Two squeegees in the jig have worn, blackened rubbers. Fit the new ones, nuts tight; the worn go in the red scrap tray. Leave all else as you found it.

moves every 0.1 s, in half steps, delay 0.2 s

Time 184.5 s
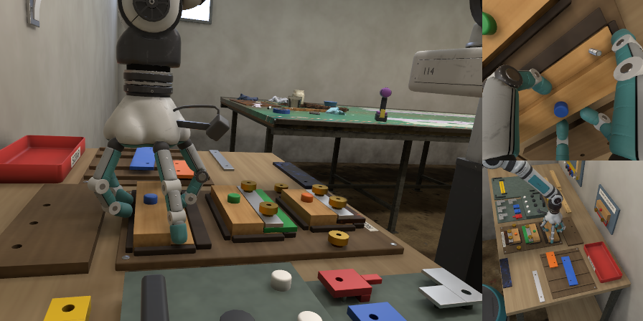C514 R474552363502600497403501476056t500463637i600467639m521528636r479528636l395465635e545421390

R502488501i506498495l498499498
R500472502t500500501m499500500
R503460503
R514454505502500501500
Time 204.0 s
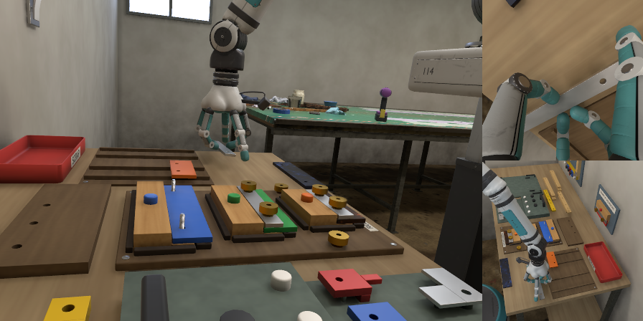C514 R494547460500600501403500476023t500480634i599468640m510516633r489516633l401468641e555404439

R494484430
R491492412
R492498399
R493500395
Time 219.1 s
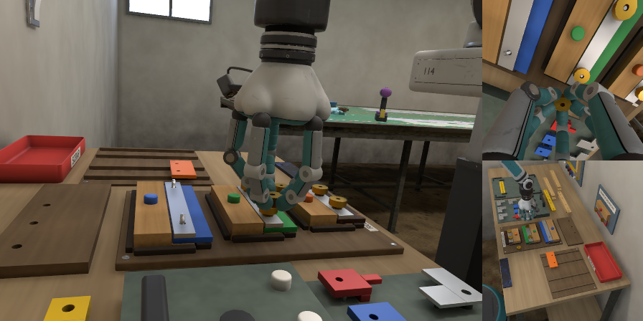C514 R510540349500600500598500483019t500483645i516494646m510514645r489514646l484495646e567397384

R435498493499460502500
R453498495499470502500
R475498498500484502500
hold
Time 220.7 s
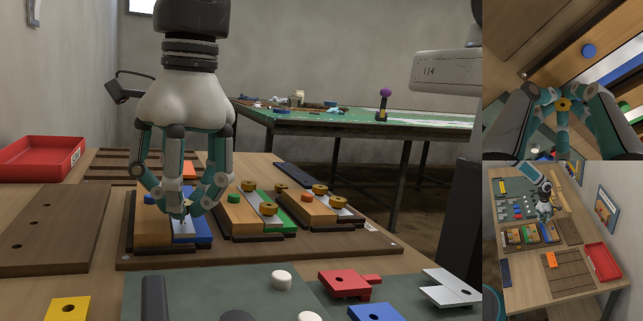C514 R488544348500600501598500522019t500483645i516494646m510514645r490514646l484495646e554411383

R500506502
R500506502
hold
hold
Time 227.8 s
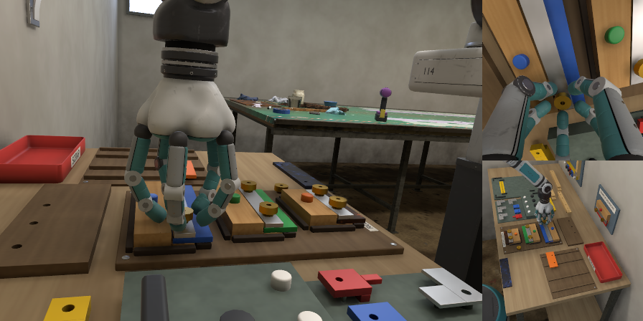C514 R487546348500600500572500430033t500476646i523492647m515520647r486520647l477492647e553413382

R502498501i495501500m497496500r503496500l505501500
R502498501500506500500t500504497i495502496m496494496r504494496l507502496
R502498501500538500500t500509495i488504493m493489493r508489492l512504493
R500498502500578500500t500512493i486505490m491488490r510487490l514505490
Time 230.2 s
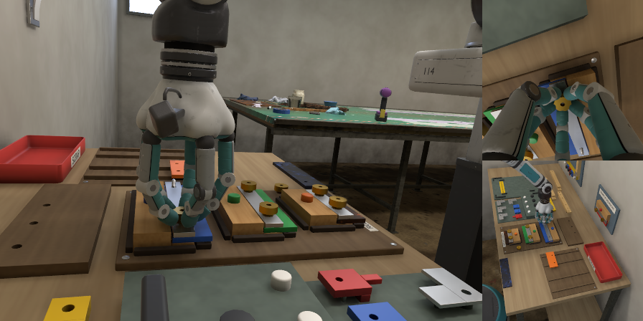C514 R487546348501600500464500593019t500483646i516494645m510514645r489514646l484495646e553413382

R502496501500608500500
R500496502500606500500
R500496502500606500500
R502496501500580500500
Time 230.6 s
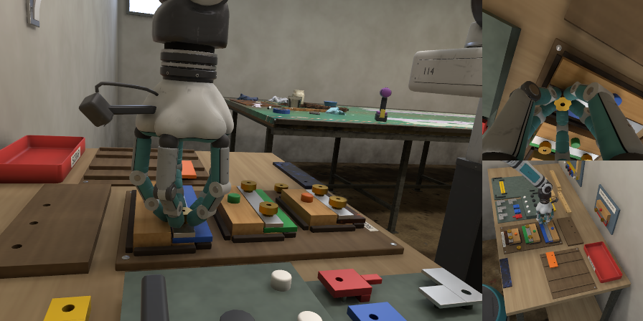C514 R487546348500600500532500595019t500483646i516494645m510514646r489514646l484495646e553413382

R502496501500536502500
R502498501500508502500t500510494i489506493m493489493r508487492l513502493
Rt500508496i491505495m495491495r507489494l510501495
R501496504
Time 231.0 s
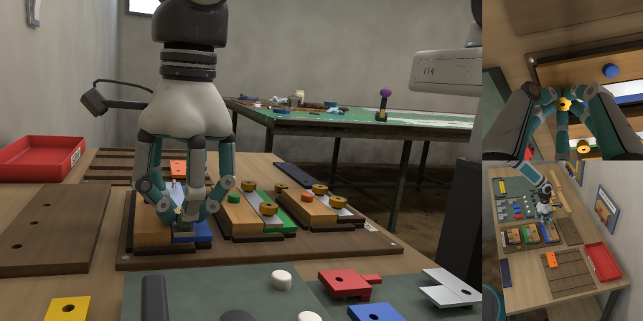C514 R487546348500600500577500563019t500483646i516495645m510514646r489514646l484495646e553413382

Ri492505495m495492495r506490494l509501496
Rt500504498i496503498m498496498r503495497l505501498
R500496502500498500500t500500499i499500500m499500500r500500499l501500500
Rt500499500i501500500m500501500r500501500l500500499
R502498501500498500500l499500500
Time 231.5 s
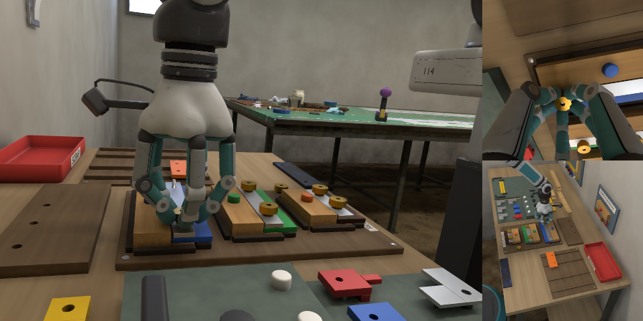C514 R487546348500600500577500564021t500482646i517494646m511515646r489515646l483494646e553413382

R502498501500470500500t500499500i501500499m501500499r500500499l499499499
R503498503500428500500i501500499m501501499r499501499
R501498504500402500500t500494500i505498500m504504500r497504500l495498500
R500498502500394500500t500494500i506498500m505506500r496505500l493498500
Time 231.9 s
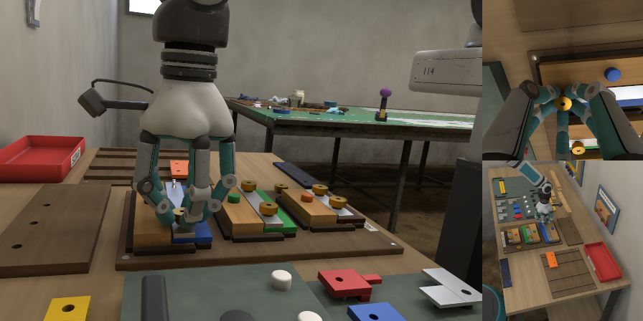C514 R488546348500600500558500581024t500480646i518494646m511517646r488516646l482494646e553413382

R502498501500394498500i506498501m504504501r497504501l493499501
R502498501500394498500t500497501l496499501
R501498504498394500500
R501498504498392500500t500499500
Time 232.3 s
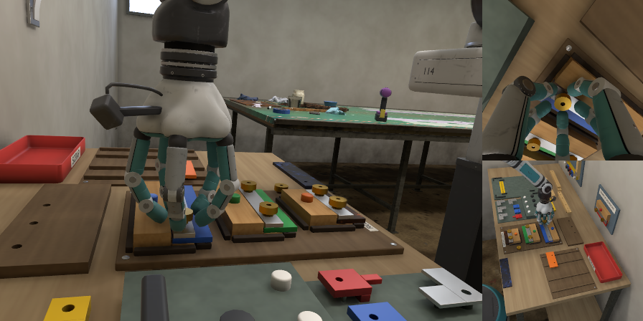C514 R488546348500600501483500599036t500474646i524492646m516521646r485521646l475492646e553413382

R502496501500392500500
R502496501500394500500
R500498502500394500500
R501498504500394500500
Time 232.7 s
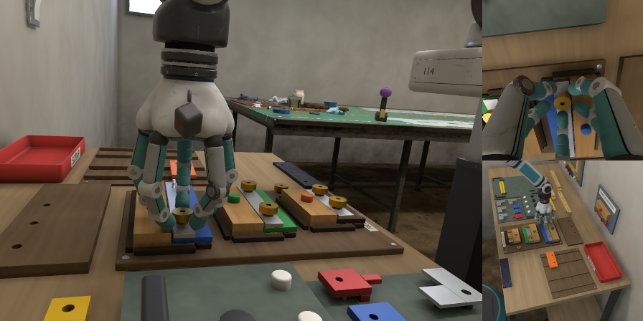C514 R488546348500600500424500565037t500473646i525492646m516522647r485521647l475492647e553413382

R502498501500392500500
R502498501500392500500
R500498502500394500500
R500498502500394500500
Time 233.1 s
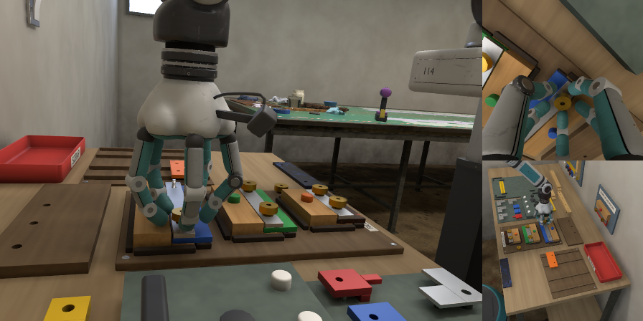C514 R488546348500600500402500480037t500473646i525492646m516522647r485521647l475492647e553413382

R500498502500394500500
R503498503500394500500
R503498503500394500500
R500496502500392500500
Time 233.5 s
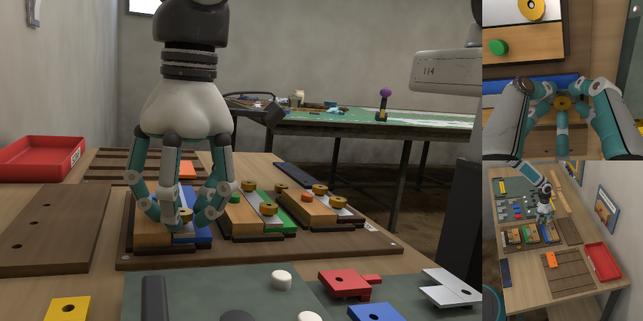C514 R487546348500600500445500416037t500473646i525492646m516522647r485521647l475492647e553413382

R500496502500392500500
R502498501500394500500
R502498501500394500500
R502498501500394500500t500503500i497501500m498497500r502497500l503501500
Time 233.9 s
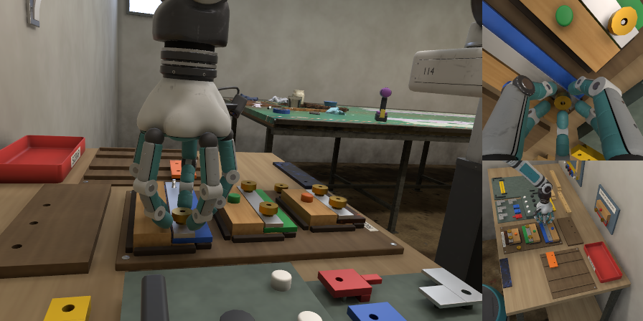C514 R487546348500600500522500402037t500473646i525492646m516522647r485521647l475492647e553413382

R500498502500394500500t500506500i494502500m496494500r504494500l507502500
R501498504500414500500t500509500i491503500m494492500r503496500l510503500
R501498504500456500500t500505500i495502500m496496500r504495500l505502500
Rt500505500i495502500m496495500r504495500l505502500
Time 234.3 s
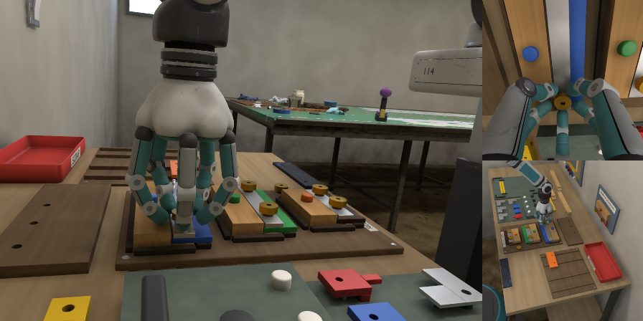C514 R487546348500600500578500438029t500477646i522493647m514518647r487518647l478493647e553413382

R502498501t500501499i497501498m497496498r502497498l504502498
R502498501500522500500t500506497i490503495m493490494r506492494l511504494
R502498501500564500500t500508495i488504492m491488491r507490492l513505491
R500498502500596500500i489504494m492490493r506491494l513504493
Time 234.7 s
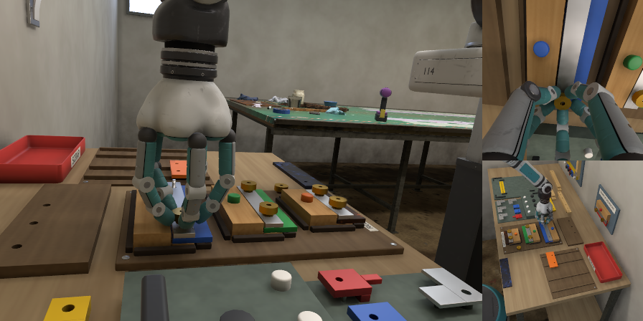C514 R488546348500600500584500445021t500481647i517494647m511515648r489515647l482494647e553413382

R500496502500606500500i489505493m491490492r506491494l513504493
R500496502500606500500t500509495i487505492m489488491r507489493l515505492
R500496502500606502500t500511494i485505491m488486490r508488492l516506490
R500496502500608502500r509488491l517506490
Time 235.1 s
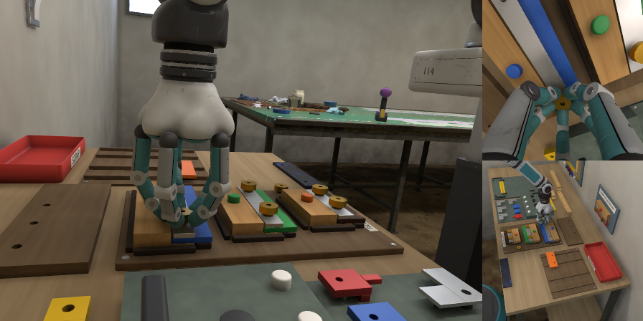C514 R488546348501600500530500405019t500482646i516495646m511514646r490514646l484494646e553413382

R500496502498608500500
R500496502498606500500
R502496501500606500500
R502496501500606500500
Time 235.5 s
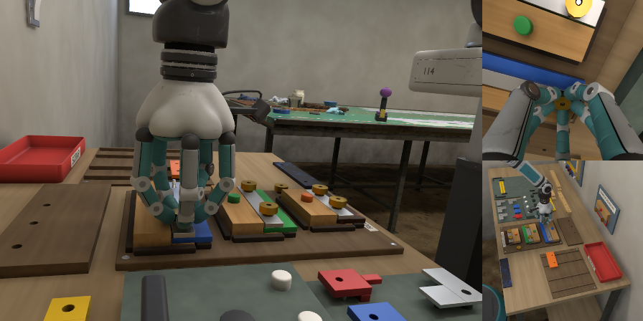C514 R487546348500600500452500412019t500483645i516495646m511514646r490514645l484494646e553413382

R500496502500608500500
R501496504500608500500
R501498504500606500500m488487489r508488492l516507490
R500498502500606500500
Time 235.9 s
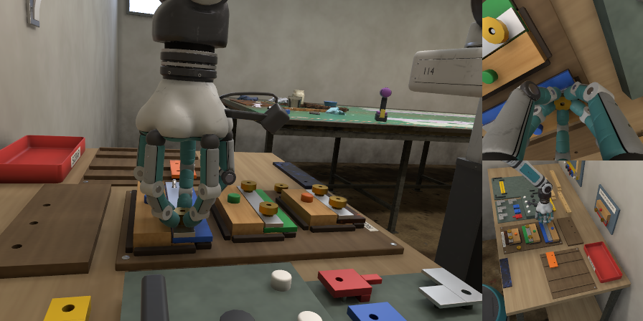C514 R488546348500600500402500482019t500483645i516495646m511514646r490514645l484494646e553413382

R500496502500608500500
R502496501500608502500
R502496501500606502500
R500496502500606500500
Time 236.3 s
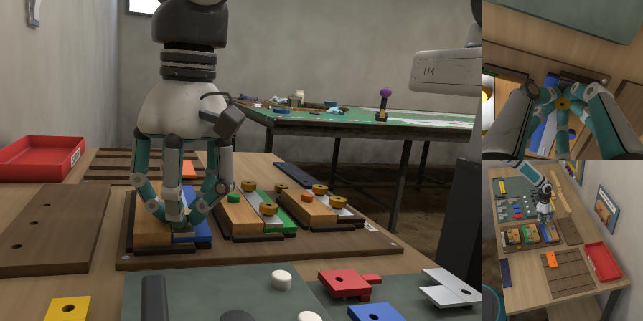C514 R487546348500600500413500550019t500483645i516495646m511514646r490514645l484494646e553413382

R500496502500608500500
R501498504500608500500
R501498504500606502500
R500496502500606502500
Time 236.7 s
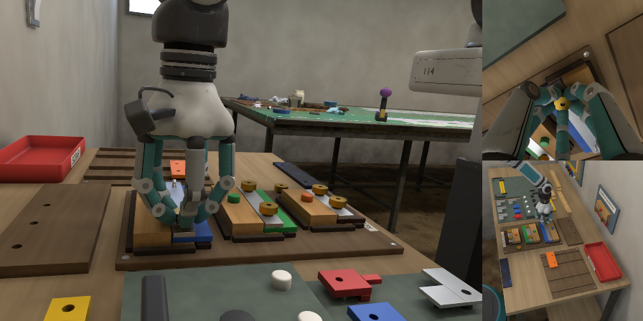C514 R488546348501600500485500599019t500483645i516495645m511514646r490514645l484494646e553413382

R502496501500606500500
R502496501500608500500
R502496501500594500500
R502496501500554500500
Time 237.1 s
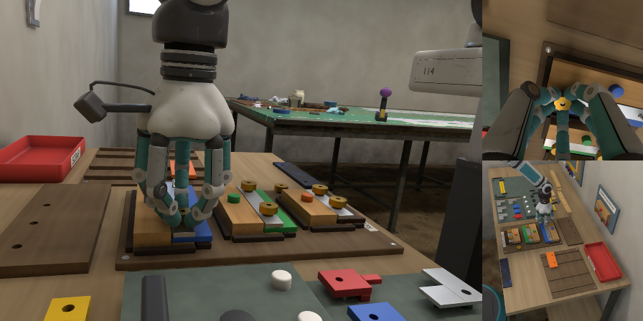C514 R488546348500600500552500586019t500483645i516495645m511514646r490514645l484494646e553413382

hold
Rt500508495i488504493m489490492r505491494l513505492
Rt500507497i490503495m490491494r504492496l512505494
Rt500504498i493502497m494494496r503495497l508503496
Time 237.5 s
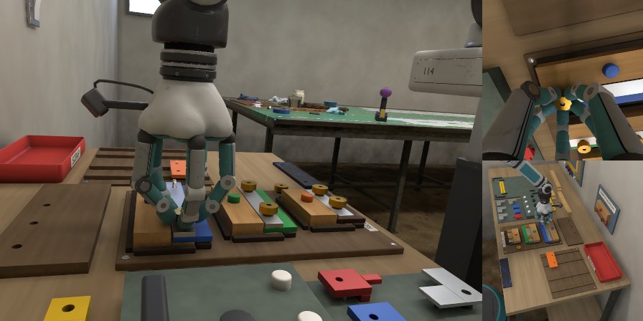C514 R488546348501600500577500563019t500483645i516495645m511514646r490514645l484494646e553413382

Rt500501500i498500499m499498499r501498499l502501499
Rt500499500i500499500m501499500r501500500l500500499
R500496502500498502500m501500500r500500499
R500496502500484502500t500499499i501500499m500500499r500500499l500500499
R501498504500446500500i501500499m500501499r500501499l499500499
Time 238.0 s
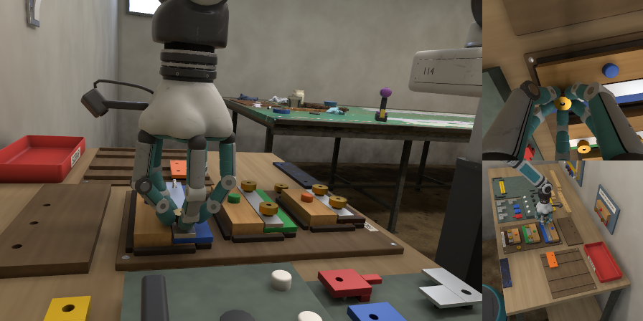C514 R488546348500600500577500564022t500481646i518494646m512516647r489515646l482494647e553413382

R501498504500410498500t500497500i503499499m502503499r498503500l497499500
R501498504500396500500t500494501i507497500m504505500r496506500l492498500
R502498501498394500500t500494501r496506501
R502498501498394500500m502503501r497504501l495499501
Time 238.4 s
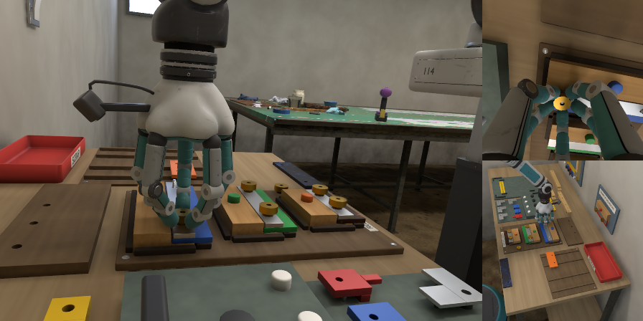C514 R487546348500600501531499595028t500478646i521494645m513518646r487518646l479492646e553413382

R500498502500394500500t500498500i502499501
R500498502500394500500m501501500
R502498501500394500500t500499500
R503498503500394500500
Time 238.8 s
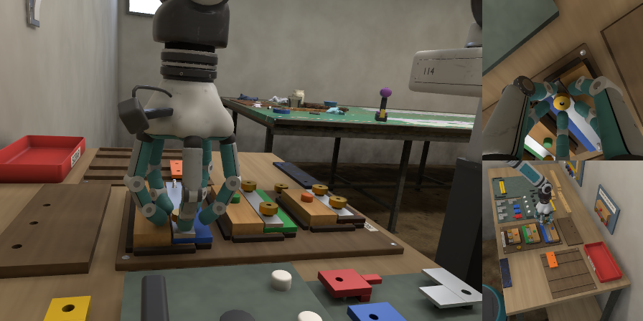C514 R487546348500600500454500589037t500474646i526492646m515521647r484522646l474491647e553413382

R503496503500392500500
R500496502500392500500
R500498502500394500500
R500498502500394500500
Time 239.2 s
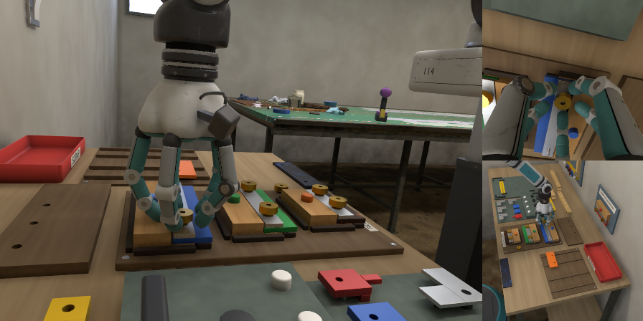C514 R488546348500600500407500538037t500473646i526491646m516521646r484522647l474491647e553413382

R502498501500394500500
R502498501500394500500
R502498501500394500500
R501498504500394500500
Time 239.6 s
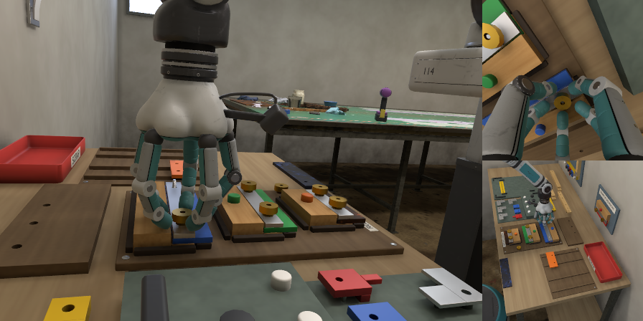C514 R488546348500600500412500452038t500473646i526491646m516521646r484522647l474491647e553413382

R501498504500394500500
R500498502500394500500
R502498501500394500500
R502498501500394500500
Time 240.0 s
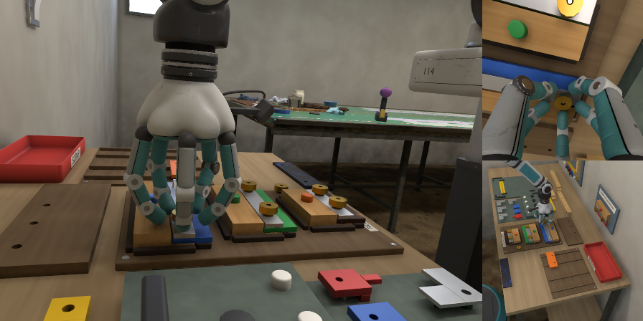C514 R487546348500600500473500404038t500473646i526491646m516521646r484522647l474491647e553413382

R502496501500392500500
R500496502500392500500
R500498502500394500500
R501500504500394500500
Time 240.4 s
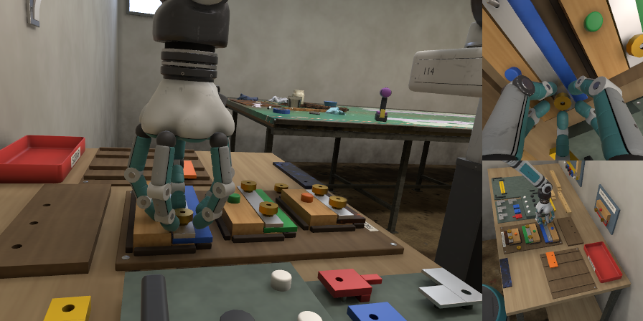C514 R488546348500600500542500409038t500473646i526491646m516521646r484522647l474491647e553413382

R503498503500394500500
R502498501500394500500t500501500i499501500m499500500r501499500l502501499
R502498501500394500500t500504500i496502500m497497500r503496500l506502499
R500498502500396500500t500507500i493503500m495494500r505493500l509503499
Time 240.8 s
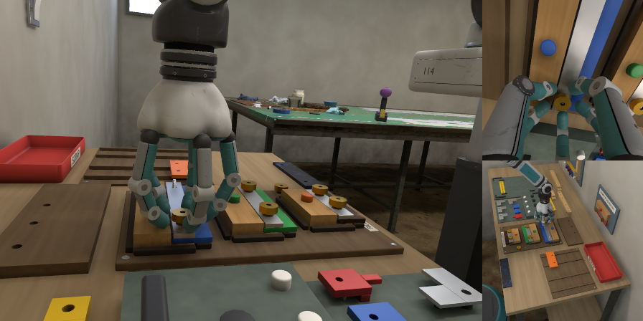C514 R488546348500600500597500475037t500474646i525492646m516521646r484522647l474491647e553413382

R501496504498428500500t500510500i490503500m494492500r506492500l510503500
Rt500503499i495501498m497496498r503496498l504501498
R503498503500496500500t500506497i490503495m494492495r506491495l509503495
Rt500509494i486504491m492489491r510487490l514505491
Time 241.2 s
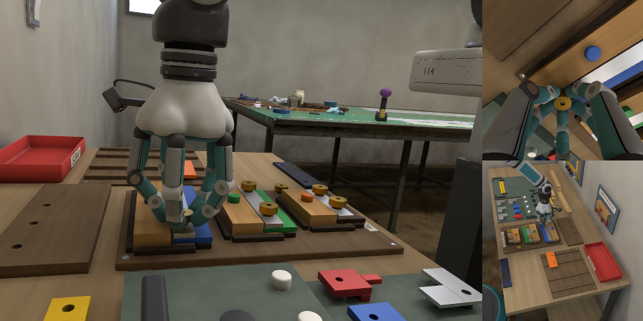C514 R487546348500600500596500526022t500482646i518494647m511515647r488516647l482494647e553413382

Rt500507496i490504494m494492495r507491494l510504494
R500496502t500506497m495493496l509504495
Ri491504495l509503495
hold
R500496502500502500500
R500496502500506500500
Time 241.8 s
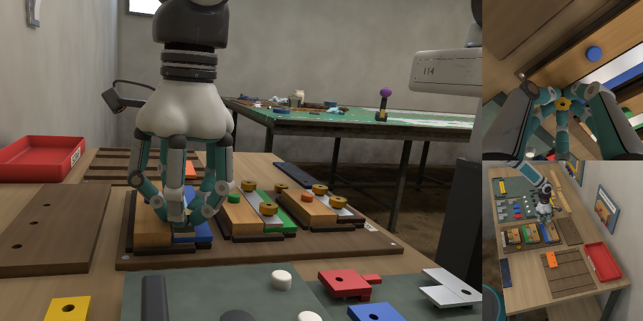C514 R488546348500600500597500526020t500483645i517494645m510514645r489514646l484495645e553413382

R502496501500538500500
R502496501500578500500
R502496501500600500500m494493495r507491494l510502495
R500496502500606502500t500507496i488505493m492491494r508490493l512502494
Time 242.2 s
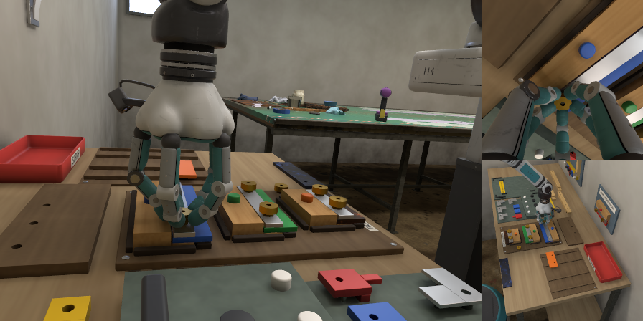C514 R488546348501600500600499497020t500483645i517494645m511514645r489514646l483495645e553413382

R500498502500608502500t500509496i486506492m491490493r509488492l514503493
R500498502500608500500t500509495m491489492r510487491l515503492
R501496504500606500500l514503492
R503496503500606500500t500509495i486507491
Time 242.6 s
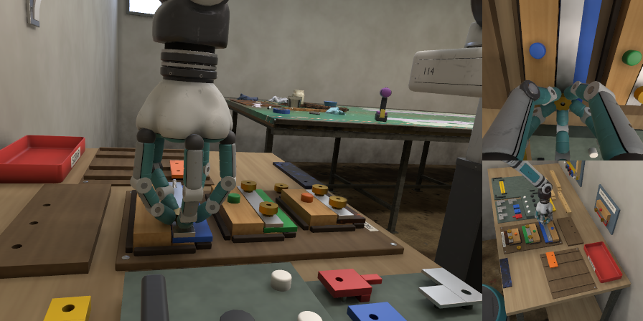C514 R487546348500600500575500433019t500483645i517494645m511514645r489514645l484495645e553413382

R502496501500608500500
R500496502500608500500
R500496502500606500500
R502498501500606502500
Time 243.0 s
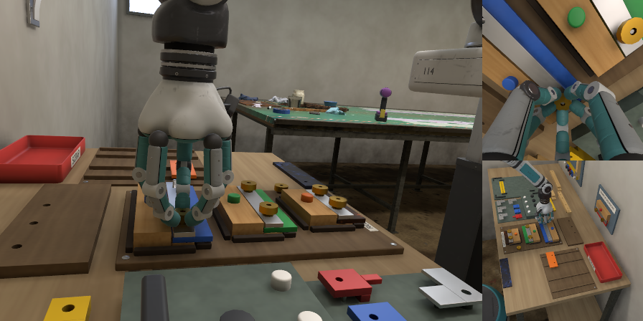C514 R487546348501600500494500400019t500483645i517494645m511514645r490514645l484495645e553413382

R502498501500608502500
R500496502500608500500
R500496502498606500500
R500496502500606500500
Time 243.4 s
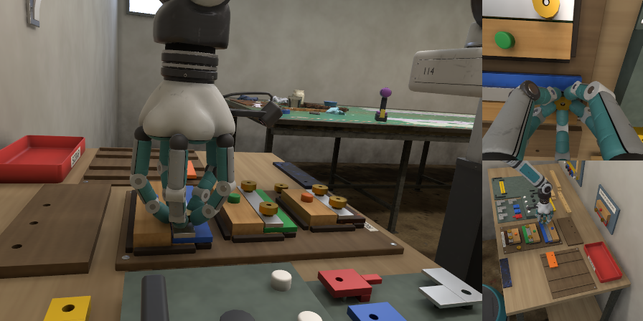C514 R488546348500600500425500434019t500483645i517494645m511514645r489514645l484495645e553413382

R500496502500608500500
R500498502500608500500m490490493l515502492
R501496504500606500500
R501496504500606500500
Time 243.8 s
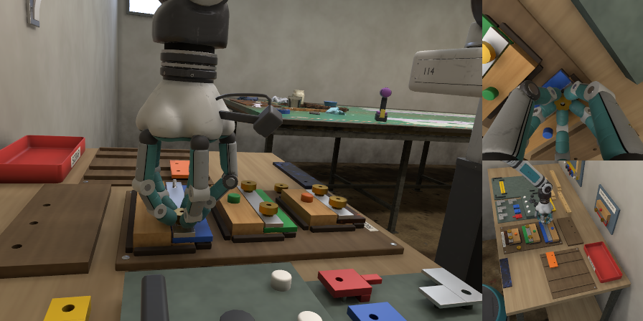C514 R488546348500600500400500498019t500483645i517494645m511514645r489514645l484495645e553413382

R500496502500608502500
R500498502500608502500
R500496502500606500500t500506497i491507495m493493496r507491495l511500495
R500496502498606500500i490507494m493493495r507491494l511500494
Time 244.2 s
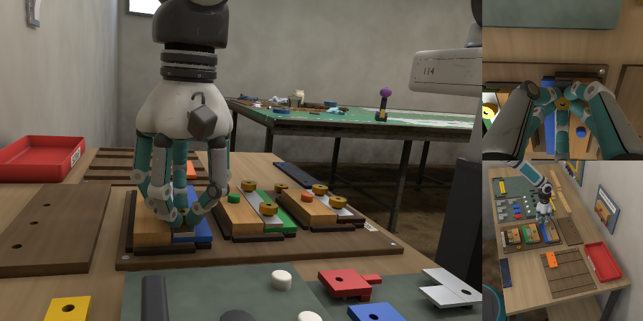C514 R488546348500600501436500577019t500483645i517494645m510514645r490514645l484495645e553413382

R500498502500608502500t500508496i488508493m491492494r508489493l514500493
R500498502500608500500t500510495i486509491m489490492r508487491l516500491
R500498502500608500500r507486491
R500496502500584500500t500509495m487492492l517498491
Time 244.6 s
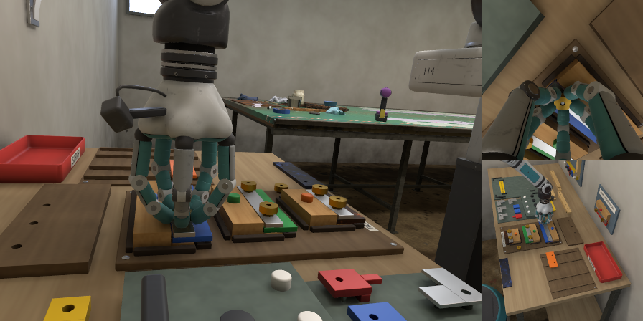C514 R488546348500600500500500600019t500483645i517494645m512513645r491515646l483496645e553413382

R500496502500542502500m486493492r504485492l517497491
Rm484493492r503484492l515499492
Ri488510492m484494492r502483492l515501492
hold
